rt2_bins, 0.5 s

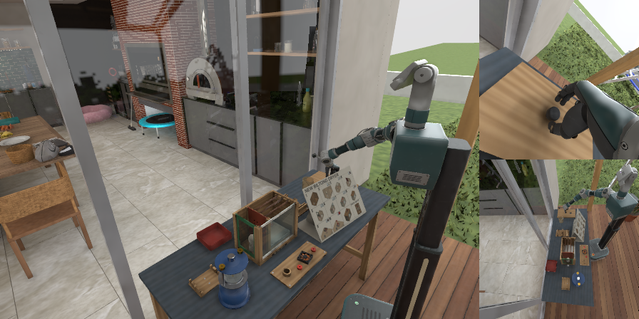R 429 -601 824, 0 0 -100, -35 -94 0, 44, tips 15 18 124, 24 77 125, 6 76 125, -10 41 66, -22 39 60. Base. Camera 178 1203 1803, 43 -79 -43, -89 -46 -5

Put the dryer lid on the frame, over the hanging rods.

0 128 128 107 128 128 128 140 128 128 128 128 128 128 128 128 128 128 128 128 128 128 128 128 128 128
